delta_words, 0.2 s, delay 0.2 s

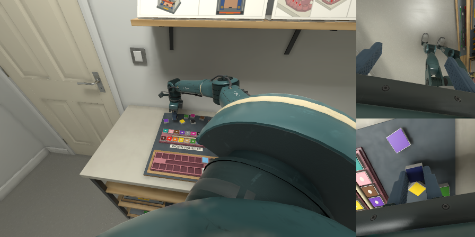R -20 537 632, -1 100 0, 14 0 99, 27. L -466 234 -161, 0 100 0, 62 0 79, 110. Base. Head -52 41. Camera 590, 0 66 75, 100 0 0

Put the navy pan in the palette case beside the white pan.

R right 26 up 10 near 81 tipnear 2 tipright 1 close 27 L right 0 B500500500
